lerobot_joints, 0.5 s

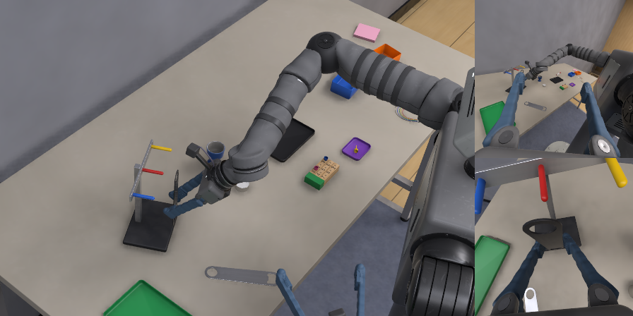R joints 92 21 -112 102 -158 73 71, 636 -21 907, 65 10 -75, 15 -99 0, 38. L joints -6 31 68 144 -79 108 -51, 245 278 1208, 43 -90 -7, -90 -43 3, 124. Camera 220 1059 2233, 17 -69 -71, -94 -32 8
{"right_j1.pos": 91.7, "right_j2.pos": 21.4, "right_j3.pos": -111.8, "right_j4.pos": 101.7, "right_j5.pos": -158.2, "right_j6.pos": 73.4, "right_j7.pos": 70.7, "right_grip.pos": 31, "left_j1.pos": -5.9, "left_j2.pos": 30.9, "left_j3.pos": 67.5, "left_j4.pos": 143.6, "left_j5.pos": -78.8, "left_j6.pos": 107.7, "left_j7.pos": -51.1, "left_grip.pos": 100}

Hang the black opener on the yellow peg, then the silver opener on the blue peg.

{"right_j1.pos": 92.3, "right_j2.pos": 32.0, "right_j3.pos": -112.7, "right_j4.pos": 102.9, "right_j5.pos": -155.3, "right_j6.pos": 65.5, "right_j7.pos": 66.7, "right_grip.pos": 22, "left_j1.pos": -5.9, "left_j2.pos": 30.9, "left_j3.pos": 67.5, "left_j4.pos": 143.6, "left_j5.pos": -78.8, "left_j6.pos": 107.7, "left_j7.pos": -51.1, "left_grip.pos": 100}
